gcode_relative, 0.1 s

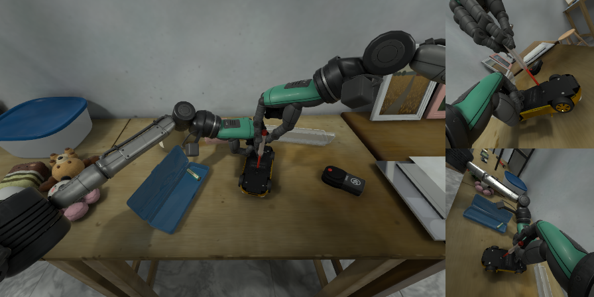R 548 -53 163, 2 18 -98, 44 88 17, 0, tips 14 42 122, 26 57 126, 5 48 123, -10 43 56, -22 41 51. L 613 -48 50, 7 -48 -87, -8 87 -49, 0, tips 21 -44 80, 17 -51 125, 6 -43 74, -10 -40 66, -23 -39 60. Base. Head 5 25. Camera 220 7 419, 74 7 -66, 8 -100 -2

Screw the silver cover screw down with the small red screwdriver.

T1 G91 G1 X2.4 Y1.9 Z0.1 A-0.9 B1.0 C0.3 S0.0
